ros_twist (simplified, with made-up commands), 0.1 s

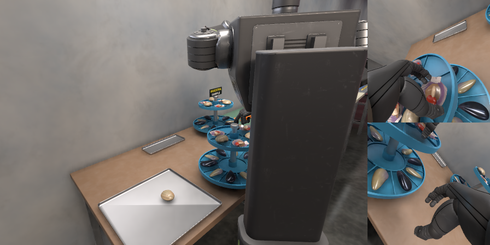R 352 -119 132, 0 0 -100, 43 90 0, 49, tips 13 9 104, 20 70 105, 5 70 105, -8 34 55, -18 33 50. L 295 24 213, 0 2 -100, -7 -100 -2, 54, tips 12 -6 104, 20 -72 105, 5 -72 105, -8 -35 52, -18 -33 47. Base. Camera -565 217 566, 93 9 -35, 8 -100 -5

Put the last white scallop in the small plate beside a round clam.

right_twist: {linear: {x: 0.000, y: 0.000, z: 0.000}, angular: {x: 0.00, y: 0.00, z: 0.00}}
right_gripper: {position: 0.049}
right_thumb: {thumb_x: 0.000, thumb_y: 0.000, thumb_z: 0.000}
right_index: {index_x: 0.000, index_y: 0.000, index_z: 0.000}
right_middle: {middle_x: 0.000, middle_y: 0.000, middle_z: 0.000}
right_ring: {ring_x: 0.000, ring_y: 0.000, ring_z: 0.000}
right_little: {little_x: 0.000, little_y: 0.000, little_z: 0.000}
left_twist: {linear: {x: -0.005, y: 0.006, z: -0.018}, angular: {x: 0.00, y: 0.00, z: -0.09}}
left_gripper: {position: 0.039}
left_thumb: {thumb_x: 0.000, thumb_y: 0.000, thumb_z: 0.000}
left_index: {index_x: 0.000, index_y: 0.000, index_z: 0.000}
left_middle: {middle_x: 0.000, middle_y: 0.000, middle_z: 0.000}
left_ring: {ring_x: 0.000, ring_y: 0.000, ring_z: 0.000}
left_little: {little_x: 0.000, little_y: 0.000, little_z: 0.000}
cmd_vel: {linear: {x: 0.000, y: 0.000}, angular: {z: 0.00}}
